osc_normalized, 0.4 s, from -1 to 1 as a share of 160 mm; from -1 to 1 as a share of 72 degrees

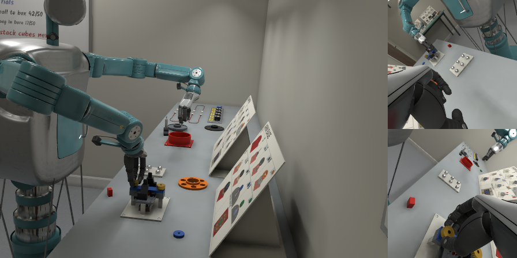R 397 -143 84, 0 0 -100, 15 99 0, 17, tips 14 31 124, 24 63 125, 6 63 125. L 469 397 146, 0 0 -100, 18 98 0, 20, tips 17 -22 106, 17 -72 107, 6 -43 74. Base. Camera 669 -1210 533, -9 97 -24, 99 11 7

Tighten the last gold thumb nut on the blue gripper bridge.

[0.001, 0.000, 0.000, -0.005, -0.004, 0.139, 0.61, -0.020, -0.158, 0.057, 0.013, 0.081, 0.025, 0.002, 0.075, 0.031, 0.000, 0.000, 0.000, 0.000, 0.000, 0.000, 0.58, 0.000, 0.000, 0.000, 0.000, 0.000, 0.000, 0.000, 0.000, 0.000, 0.000, 0.000, 0.000]
